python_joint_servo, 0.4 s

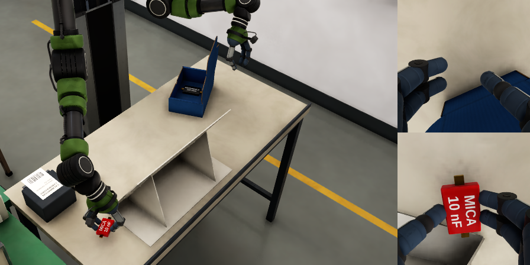R joints 35 22 56 38 -65 102, 547 -484 858, -2 -4 -100, -86 -50 4, 32, tips 0 -26 144, 12 23 146, -12 23 147. L joints 26 -9 118 44 -112 76, 410 285 1008, 21 0 -98, 0 -100 0, 35, tips 0 26 146, 12 -25 147, -12 -25 147. Torso joints 784. Base. Camera 1246 -901 2012, -47 55 -69, 73 69 5
right.servo_j([0.617, 0.381, 0.981, 0.659, -1.128, 1.772])
right.gripper.move(0.032)
right.move_thumb(0.000, -0.026, 0.144)
right.move_index(0.012, 0.023, 0.146)
right.move_middle(-0.012, 0.023, 0.147)
left.servo_j([0.448, -0.161, 2.065, 0.776, -1.952, 1.334])
left.gripper.move(0.035)
left.move_thumb(0.000, 0.026, 0.146)
left.move_index(0.012, -0.025, 0.147)
left.move_middle(-0.012, -0.025, 0.147)
torso.move(0.784)
base.move(0.000, 0.000, 0.000)

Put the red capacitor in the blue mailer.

right.servo_j([0.618, 0.377, 0.996, 0.656, -1.138, 1.779])
right.gripper.move(0.018)
right.move_thumb(0.000, -0.012, 0.140)
right.move_index(0.012, 0.012, 0.143)
right.move_middle(-0.012, 0.011, 0.143)
left.gripper.move(0.034)
